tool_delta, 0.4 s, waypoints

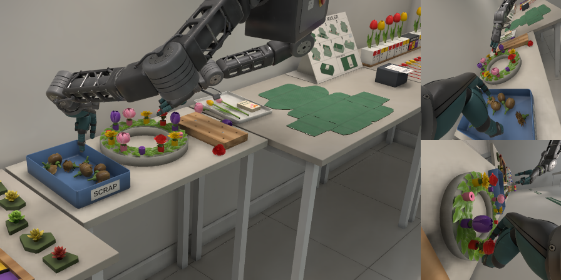R -134 773 1871, -59 71 40, -56 0 -83, 23, tips 15 21 125, 15 72 125, 6 45 66, -10 42 58. L -322 699 1451, 0 100 1, -13 1 -99, 48, tips 15 -4 124, 15 -89 125, 6 -44 74, -10 -41 66. Base. Camera 866, 2 43 90, 100 -4 0

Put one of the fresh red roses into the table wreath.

R505501504500500500491t501507499i500494499m500500500r500500500 L500500500500500500499t500500500i500499501m500500500r500500500 B500500500
